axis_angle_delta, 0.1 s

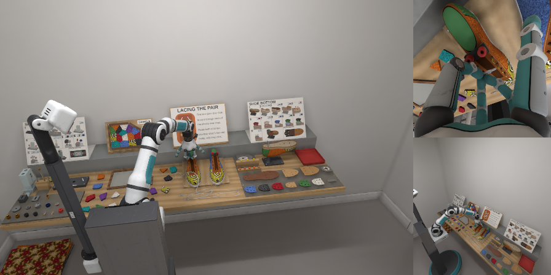R 641 -267 146, 7 1 -100, -100 -2 -7, 2, tips 0 -10 133, 100 -32 140, 7 8 133, -4 3 134, -89 -29 145. Base. Camera -833 -279 1203, 85 -6 -53, -10 -99 -5

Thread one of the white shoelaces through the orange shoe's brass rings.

position: -1.6 0.1 -0.3; rotation: 0.42 -0.44 0.79 4.8; gripper: 0.0; thumb: 0.0 0.4 -0.3; index: 0.0 0.0 0.0; middle: -0.3 -0.3 -0.3; ring: 0.3 -0.3 -0.3; little: 0.0 0.0 0.0
base: 0.0 0.0 0.0
